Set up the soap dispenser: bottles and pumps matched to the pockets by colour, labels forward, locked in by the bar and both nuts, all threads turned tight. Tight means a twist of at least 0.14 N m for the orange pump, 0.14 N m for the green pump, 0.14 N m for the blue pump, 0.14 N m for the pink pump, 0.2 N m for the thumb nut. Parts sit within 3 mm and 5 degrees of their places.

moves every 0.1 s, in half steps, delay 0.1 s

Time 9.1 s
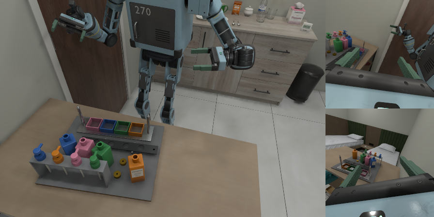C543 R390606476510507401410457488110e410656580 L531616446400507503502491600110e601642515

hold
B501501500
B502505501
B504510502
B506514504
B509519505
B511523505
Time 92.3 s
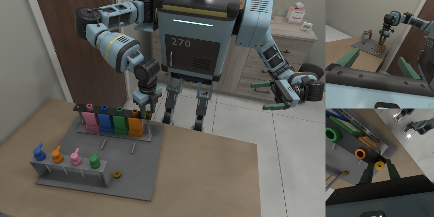C543 R485656402500600499574500567038e427582449 L591629402401507492491491599110e655651478

R500500500500500500462
hold
R500500500
hold
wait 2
R500500500500528500500e502492499
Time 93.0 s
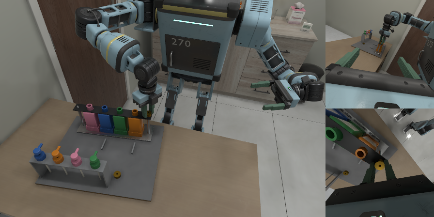C543 R485656402500600499574501567026e427582449 L591629402401507492491491599110e655651478

R500500500500558500500
R500500500500582500500
R500500500500598500500
R500500500500606500500e502494499
R500500500500608500500
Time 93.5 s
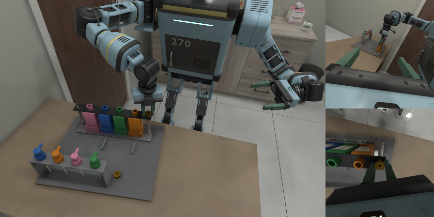C543 R485656402500600499600500505026e428581449 L591629402401507492491491599110e655651478

R500500500500608500500
R500500500499608498500e500492500
R500500500499606498500
R500500500500608500500
R500500500500608500500
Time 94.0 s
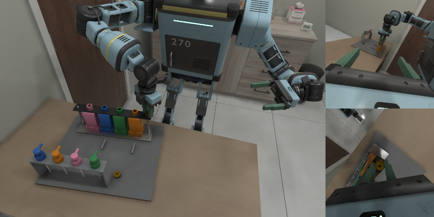C543 R485656402500600499557499418026e428579449 L591629402401507492491491599110e655652478

R500500500500608500500e504492499
R500500500500608500500
R500500500500608500500
R500500500500608500500
R500500500500608500500e504488499
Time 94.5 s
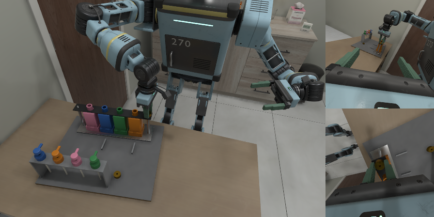C543 R485656402500600499459500409026e429578449 L591629402401507492491491599110e655651478

R500500500500608500500
R500500500500608500500
R500500500500608500500
R500500500500608500500e506488498
R500500500500606500500
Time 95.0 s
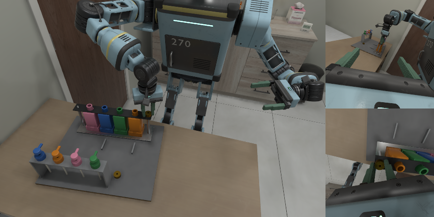C543 R485656402500600499401500487026e429576449 L591629402401507492491491599110e655651478

R500500500500608500500
R500500500500610500500
R500502500500608500500e508486498
R500502500500606500500
R500502500500608500500
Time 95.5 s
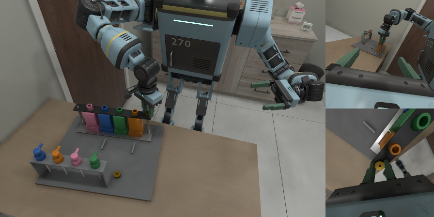C543 R485657402500600499437501578026e431573448 L591629402401507492491491599110e655651478

R500502500500608500500
R500502500500604500500
R500502500500590500500
R500502500500568500500e504486501
R500500500500538500500
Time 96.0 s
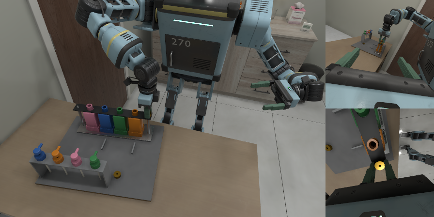C543 R485657402500600499525501597026e432570448 L591629402401507492491491599110e655651478

hold
R500500500500502500500
hold
R500500500500500500512
hold
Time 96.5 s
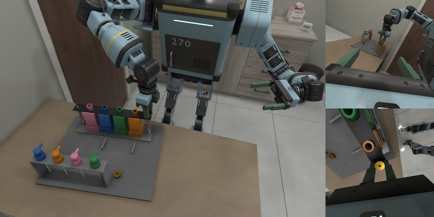C543 R485657402500600499535501594027e433569448 L591629402401507492491491599110e655651478

hold
hold
R500500500500496500500
R500500500500474500500
R500500500500446500500
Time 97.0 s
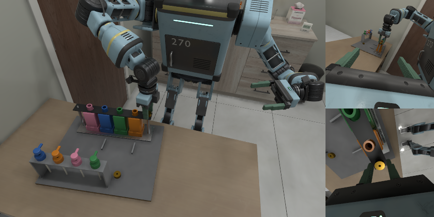C543 R485657402500600499531501595038e433569448 L591629402401507492491491599110e655651478

R500502500500418500500
R500500500500400500500
R500500500500394500500
R500500500500392500500e496508501
R500500500498394501500
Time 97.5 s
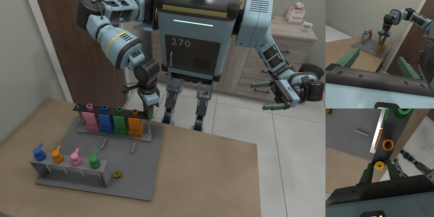C543 R485657402500600500450500587038e431572448 L591629402401507492491491599110e655651478

R500500500498392501500
R498502501500392500500
R500500500500392500500e498506501
R500500500500392500500
R502500499500392500500
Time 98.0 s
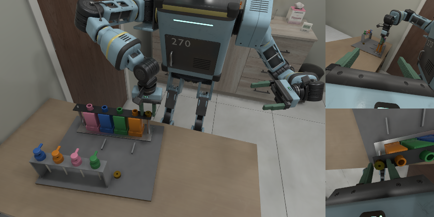C543 R485657402500600499400500502038e430575449 L591629402401507492491491599110e655651478

R500502500500394500500
R500500500500394500500e498504501
R500500500500392500500
R500498500500392500500
R500500500500394500500
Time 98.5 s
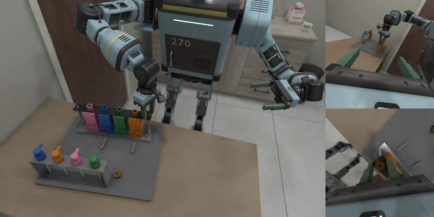C543 R485657402500600499446500416038e429577449 L591629402401507492491491599110e655651478

R500500500500394500500e500502500
R500500500500392500500
R500500500498390501500
R500502500500392500500
R500500500500394500500e501502498
